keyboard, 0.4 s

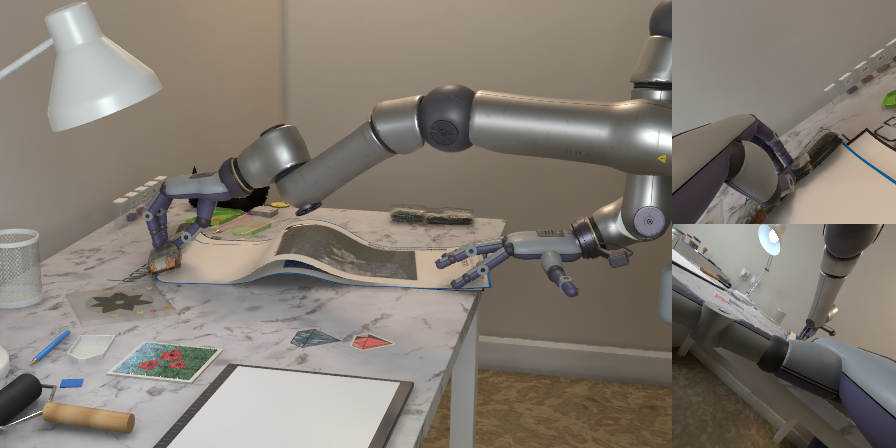R 249 569 1619, -47 88 3, -88 -47 6, 106, tips 134 1 35, 30 126 133, 5 158 122, -21 151 116. L -267 509 1759, -37 93 8, 91 38 -18, 11, tips 17 -41 135, 24 -69 137, 6 -68 137, -13 -66 134. Camera 1284, 0 26 96, 100 0 0

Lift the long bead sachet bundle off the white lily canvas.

L> r24 x11 thumb 0 -1 0 index 0 2 0 middle 0 1 0 ring 0 1 0
